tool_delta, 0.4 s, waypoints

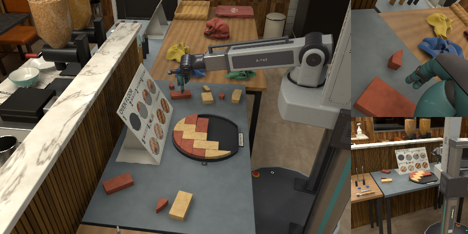R 13 885 1484, -1 100 0, -12 0 99, 66, tips 15 7 122, 24 88 123, 6 88 123, -9 31 78, -19 32 70. Base. Camera 1745, -1 59 81, 100 2 0

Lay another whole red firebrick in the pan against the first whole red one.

R504499531500500499499t500501500i500500500m500499500r500499499l500500501 B500500500
